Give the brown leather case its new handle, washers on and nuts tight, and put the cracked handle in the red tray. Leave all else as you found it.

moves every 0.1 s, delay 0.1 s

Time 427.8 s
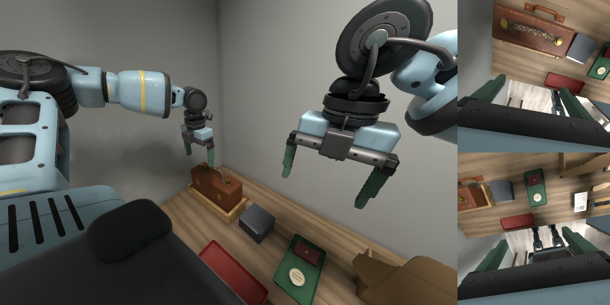C531 R541549304500600500579500439110e592521251 L472578371499600500579500438110e411509327

hold
hold
L499499501
L497498501
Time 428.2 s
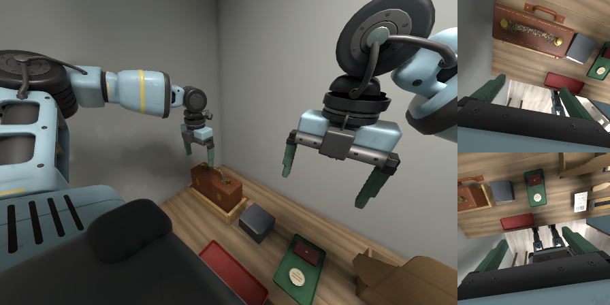C531 R541549304500600500579500439110e592520252 L472577371499600500579500438110e411509327

L494498501501501499500
L492498502501502499500
L489498503501502499500e492500495
L487497504501502499500e492499494
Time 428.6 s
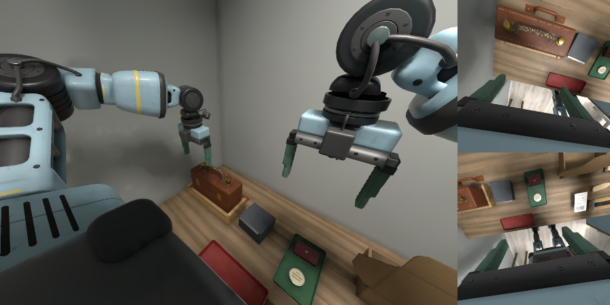C531 R541549304500600500579500439110e592520252 L469577372501600501578500437110e408511326

L485497504501503499500e488502493
L482499503501504499500e486507494
L481498503501505499500e484507492
L480500503501505499500e485507492
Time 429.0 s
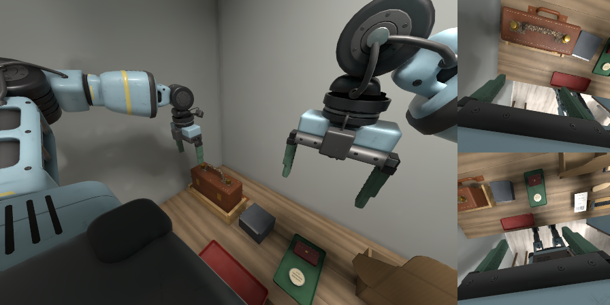C531 R541549304500600500579500439110e592520251 L462576373502600502574500433110e403512323

L480500503501506498500e484509492
L480502502501507498500e483510491
L480504501500508497500e483513492
L482507500500509497500e483517493
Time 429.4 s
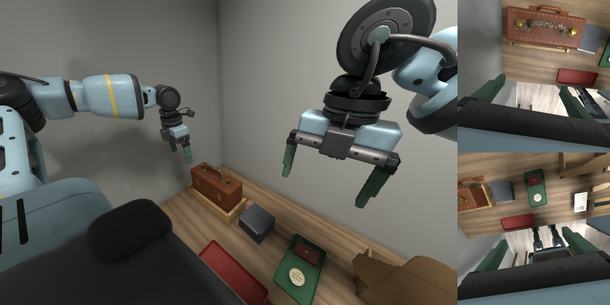C531 R541549304500600500579500439110e592520252 L454577374506600503567498426110e396516320

L484508500500510497500e484518493
L486510498500511497500
L489511498501512497500
L493511498501513496500e488521496
